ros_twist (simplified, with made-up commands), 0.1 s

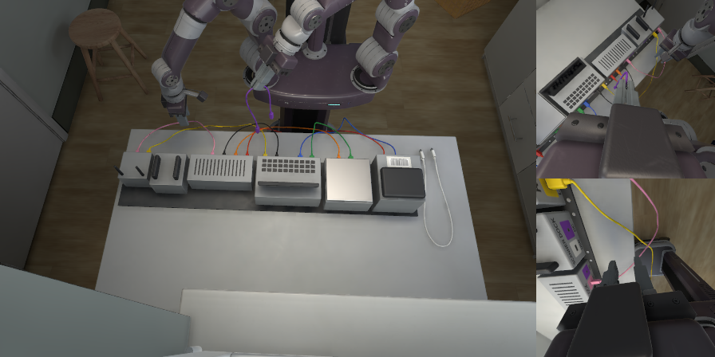R 247 -437 117, 1 -1 -100, -100 -8 0, 30. L 282 -177 346, 32 -54 -78, -83 -56 5, 3. Base. Camera 914 -104 1139, -41 -4 -91, -5 100 -2

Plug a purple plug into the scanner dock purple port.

right_twist: {linear: {x: 0.000, y: 0.017, z: 0.008}, angular: {x: -0.03, y: -0.01, z: 0.00}}
right_gripper: {position: 0.030}
left_twist: {linear: {x: 0.000, y: 0.022, z: 0.003}, angular: {x: -0.04, y: 0.00, z: 0.00}}
left_gripper: {position: 0.000}
cmd_vel: {linear: {x: 0.000, y: -0.105}, angular: {z: 0.00}}
